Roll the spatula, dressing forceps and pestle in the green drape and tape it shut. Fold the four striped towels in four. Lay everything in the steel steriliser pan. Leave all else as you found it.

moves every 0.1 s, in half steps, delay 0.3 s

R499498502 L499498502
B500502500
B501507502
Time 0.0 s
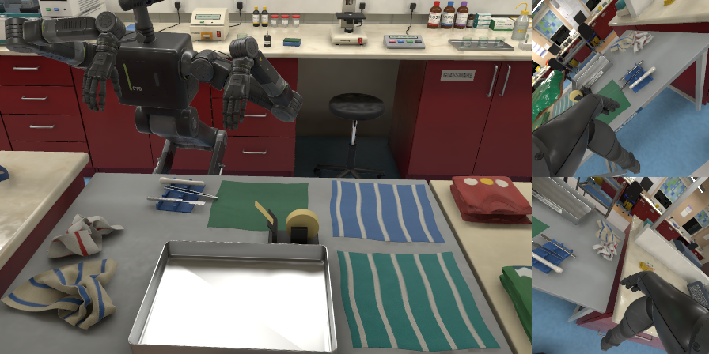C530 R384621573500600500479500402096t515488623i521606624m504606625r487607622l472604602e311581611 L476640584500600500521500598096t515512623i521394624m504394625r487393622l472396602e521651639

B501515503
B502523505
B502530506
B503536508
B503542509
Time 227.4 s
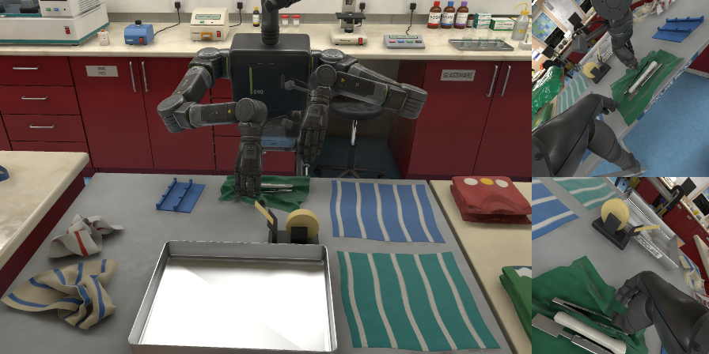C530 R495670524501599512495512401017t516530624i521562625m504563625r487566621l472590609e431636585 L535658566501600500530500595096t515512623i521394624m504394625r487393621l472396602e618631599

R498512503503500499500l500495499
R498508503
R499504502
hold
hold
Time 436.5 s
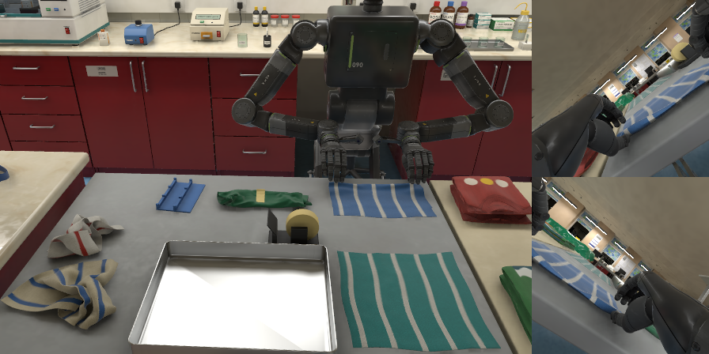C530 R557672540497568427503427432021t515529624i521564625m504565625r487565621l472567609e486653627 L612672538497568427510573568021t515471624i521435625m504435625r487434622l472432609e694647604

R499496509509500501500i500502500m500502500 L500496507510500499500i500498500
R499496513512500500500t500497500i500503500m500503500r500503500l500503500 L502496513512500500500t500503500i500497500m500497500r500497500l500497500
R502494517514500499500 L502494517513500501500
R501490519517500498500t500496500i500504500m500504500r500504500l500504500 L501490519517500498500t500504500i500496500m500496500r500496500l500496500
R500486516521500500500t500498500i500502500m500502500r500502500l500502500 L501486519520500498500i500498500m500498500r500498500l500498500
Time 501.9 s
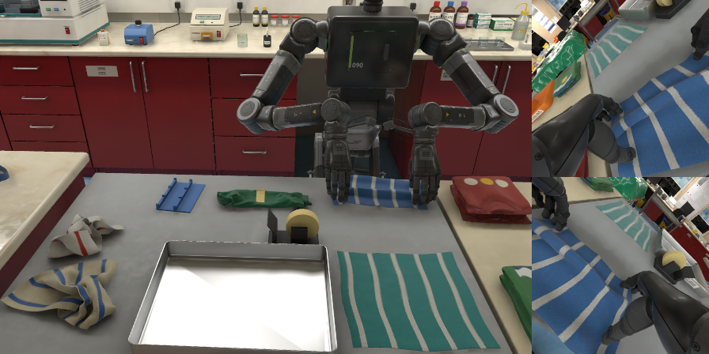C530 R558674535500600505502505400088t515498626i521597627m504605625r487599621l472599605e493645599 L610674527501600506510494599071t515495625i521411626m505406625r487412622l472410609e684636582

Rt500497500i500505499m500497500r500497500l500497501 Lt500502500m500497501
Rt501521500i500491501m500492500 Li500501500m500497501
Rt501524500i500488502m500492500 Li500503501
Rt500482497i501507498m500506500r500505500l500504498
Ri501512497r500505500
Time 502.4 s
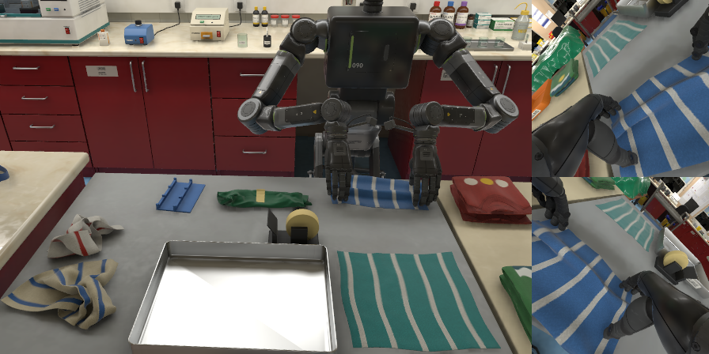C530 R558674534500600506502506400074t515507627i520595627m504595626r487596621l472596606e494645598 L610674527501600508510492599085t515502624i521401625m504404625r487404622l472403606e684636581

Rt499478497i501512496m500506500r500502500l500502499
R500498500504500500500 L500500500505500499500
R501498498512500500500i500499500 L501498498510500499500
R499498497518500501500i500497501 L499498497514500499500m500499500
R499500497518500501500 L499500497517500498500
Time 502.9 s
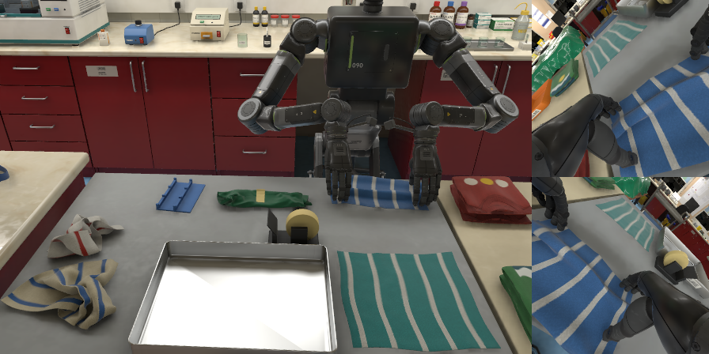C530 R558674534500600507502507400088t515497625i521600625m504598626r487600621l472599605e494645598 L610674527501600508510492599084t515502624i521404626m504404626r487404622l472403606e684636581

R499500497518500501500 L501500498517500498500
R500502500520500502500 L501500498517500498500
R501504510516500500500 L501502510514500499500
R501506522m499500500 L501504526
R500504532 L503504539
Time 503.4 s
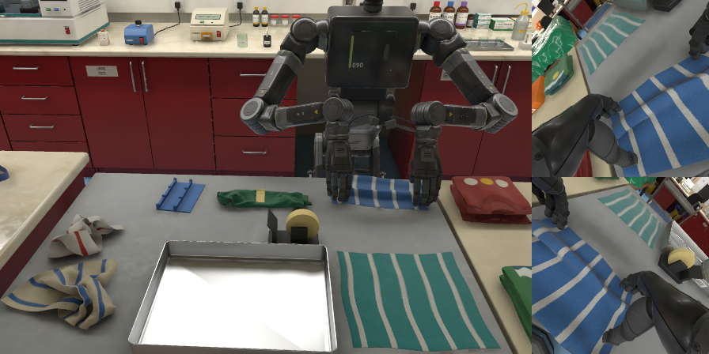C530 R558672533500598518502518402088t515496624i521599625m504598625r487599621l472599605e496643594 L610673527502598518509482598084t515502624i521404626m504403625r487404622l472403606e681634579

R500502537i499499500 L503502543m501501500
R501500535 L502500540i500501499
R502498533m500499501 L500498539m500502501
R502498533 L501496538
R502498533 L503496539
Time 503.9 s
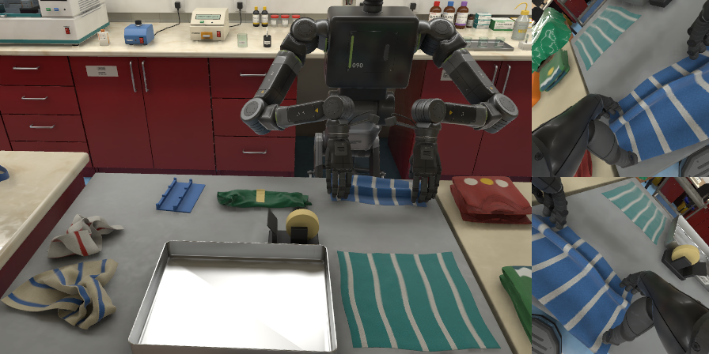C530 R558672538500597523502523403088t515496624i521598625m503599624r487599621l472599605e496643594 L611672532502597523509477597084t515502624i521404626m504402625r487404622l472403606e682635579

R502498533m501500501 L503496539
R502496533 L500496539i500499501
R502498533 L500496539
R500498532 L501498538
R500498532 L503500539i500501500
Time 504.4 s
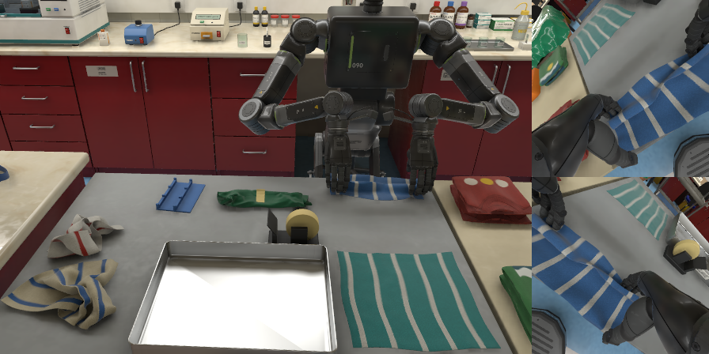C530 R559672545499597524502524403087t515496624i520598625m504598625r487599621l472599605e495644597 L611671541502597524509476597083t515502624i521405625m504404626r487404622l472403606e684636582

R501498531m500499500 L500502539
R503498532 L502504540
R502498533m500500499 L500504539
R502500533 L501500538m500500499
R502504533 L501498538
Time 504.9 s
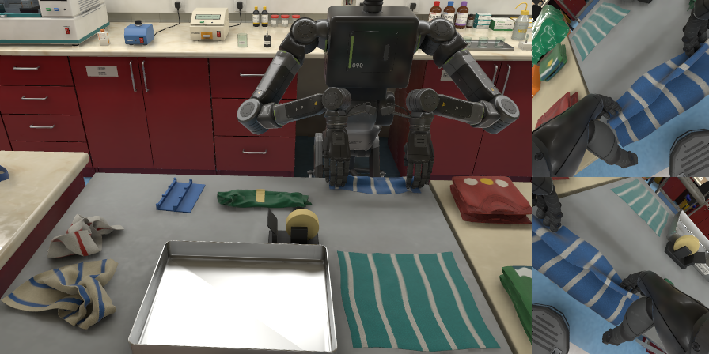C530 R559671554500597524502524403087t515496624i520598625m504598626r487599621l472599605e493646601 L611672551502597524509476597083t515502624i521404625m504404626r487404622l472403606e687638586

R500504523 L501496526
R500504512
L501500503
L500502500
Ri501501500m499499501 L500504500
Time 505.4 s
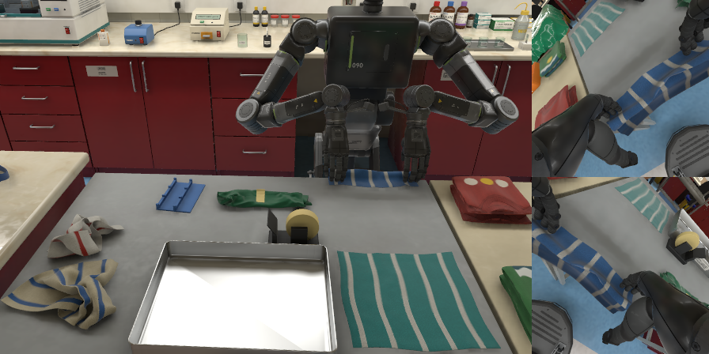C530 R559672560500597524502524403088t515496624i520598625m504599625r487599621l472599605e492647604 L612672559502597524509476597083t515502624i521404625m504404625r487404622l472403606e688640588

hold
L501502503
R499504502 Lm500499501
hold
Rm500500501 L500502500
